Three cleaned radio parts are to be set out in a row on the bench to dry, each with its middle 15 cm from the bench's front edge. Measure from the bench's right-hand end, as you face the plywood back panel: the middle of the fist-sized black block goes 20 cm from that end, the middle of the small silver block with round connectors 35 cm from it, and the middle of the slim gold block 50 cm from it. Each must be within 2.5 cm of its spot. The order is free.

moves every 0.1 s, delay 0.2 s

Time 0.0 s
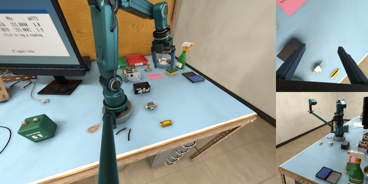C542 R535557361525596511581485444080

hold
R501504502502499499500
R502511506505498497500
R503521512509497495500
R504529517513496492500
R504534519516496490500
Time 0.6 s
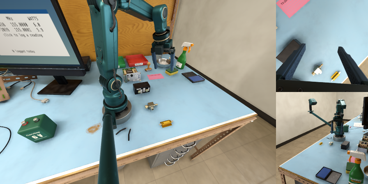C542 R536559362527595515582485444080

R503535520517496489500
R501534519518498490500
R497531520519500491500
R495525517518504492500
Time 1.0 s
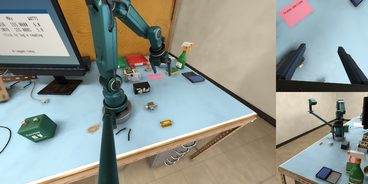C542 R537572369537586534583486446080

R493519513514507494500
R493514508511510495500
R491511505508512496500
R489509502506514498500
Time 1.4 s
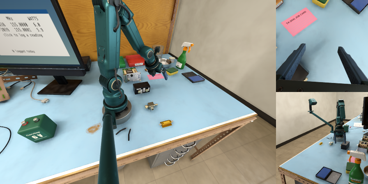C542 R535579374544577546579491440080

R485506500504516499500
R482503497503517501500
R479502495502518502500
R476501494502518504500
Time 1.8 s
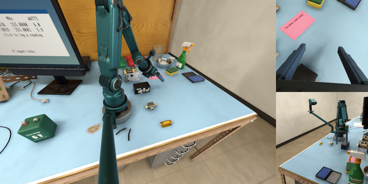C542 R531582374554572544568493427080

R472500492501519507500
R469500491500519509500
R466500490498520512500
R462502489497520515500
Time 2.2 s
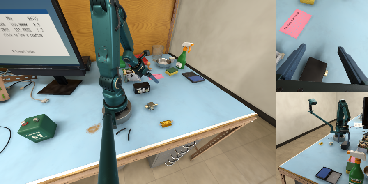C542 R523582372559574533552497415080

R463505490496519516500
R469509492496515514500
R479509495497510510500
hold
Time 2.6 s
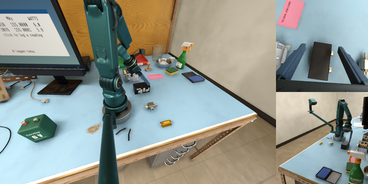C542 R512582368553583517532500405080

hold
R499501500
hold
hold
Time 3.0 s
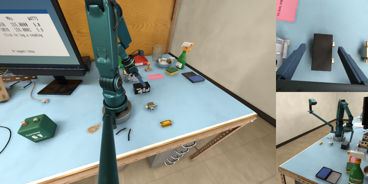C542 R508584368548587512526500403080

R500509499500499500500
R500517499
R500524499
R500526499500499500500
R499522499
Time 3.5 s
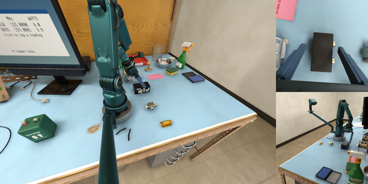C542 R508588367548587513526500404080

R499516500
R499509500
hold
hold
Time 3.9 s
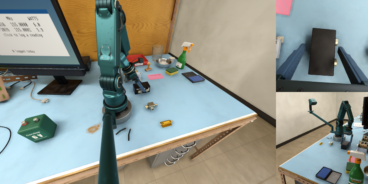C542 R508594367548587513527500404080

R500500500500500500460
R500500500500500500460
R500500500500500500460
R500500501500500500460
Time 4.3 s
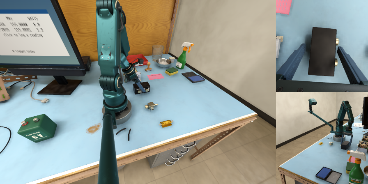C542 R508595367548587513527499404054

R500499500500500500490
R500493500500500500490
R500486500500500500490
R501478500
R500474500
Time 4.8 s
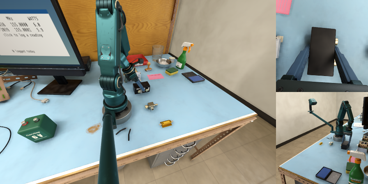C542 R508594367548587513527500404055

R500478500
hold
hold
hold
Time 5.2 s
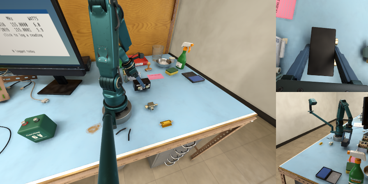C542 R508587367548587513527500404055

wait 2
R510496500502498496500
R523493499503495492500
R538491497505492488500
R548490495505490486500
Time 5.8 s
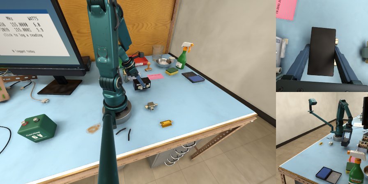C542 R508586367549586514527500404055

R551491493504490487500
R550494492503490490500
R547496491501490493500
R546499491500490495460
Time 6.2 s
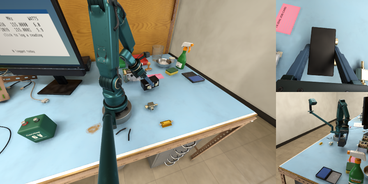C542 R523583366558578524537501407055

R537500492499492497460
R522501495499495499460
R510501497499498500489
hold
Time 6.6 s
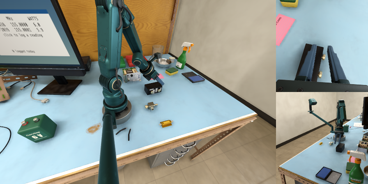C542 R538582363560573532548499412011

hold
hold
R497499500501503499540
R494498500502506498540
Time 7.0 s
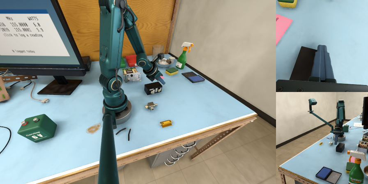C542 R540583363559574532549498413000

R488497500503511498540
R483497500503514499540
R474500500503515504533
R467503502503513508500
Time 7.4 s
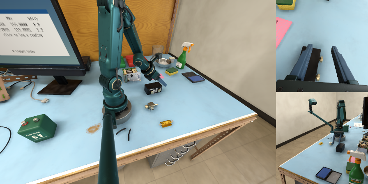C542 R537582363564571528540500408076

R464505505501508507500
R466505506498503504500
R475505505496500500500
R486504505497498497500
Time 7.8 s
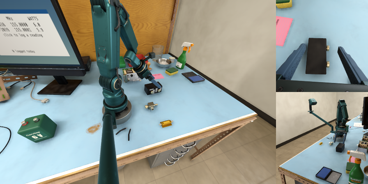C542 R526583364563575522529503404080

hold
R499502502
hold
hold
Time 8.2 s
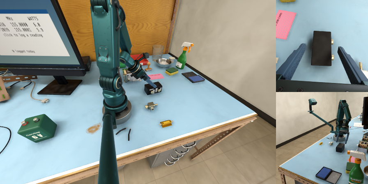C542 R523584365564574521531500405080

hold
hold
R502504501500501500500
R505510502500502500500
R508517503500502500500
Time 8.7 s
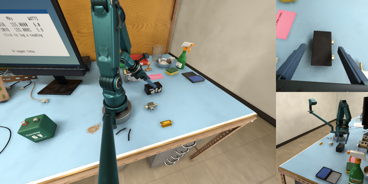C542 R523584365564574521531500405080

R510522503500502500500
R510522503
R508519503
R506514502
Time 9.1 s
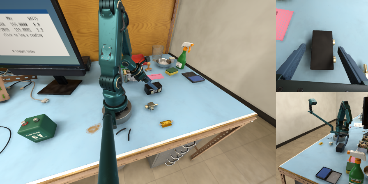C542 R526590366565574519528500404080

R504510501
hold
hold
hold
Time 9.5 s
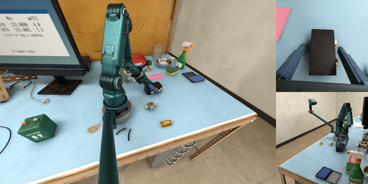C542 R528594367565574519528500404080

R500500500500500500460
R500500500500500500460
R500500500500500500460
R500500501500500500490
